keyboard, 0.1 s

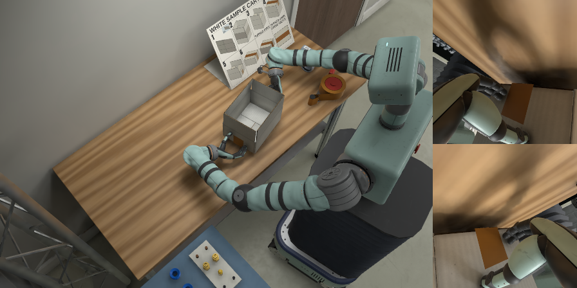R 167 1344 959, -57 1 -82, 67 59 -46, 66, tips 13 0 105, 18 79 105, 4 79 105. L 33 1343 772, 59 1 81, -65 -59 48, 66, tips 13 -1 104, 18 -79 105, 4 -79 105. Base. Camera 1419, -3 87 49, 100 4 0

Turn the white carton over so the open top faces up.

R> a4 f7 s2 e1 x1 L> d1 f4 w2 thumb 1 1 0
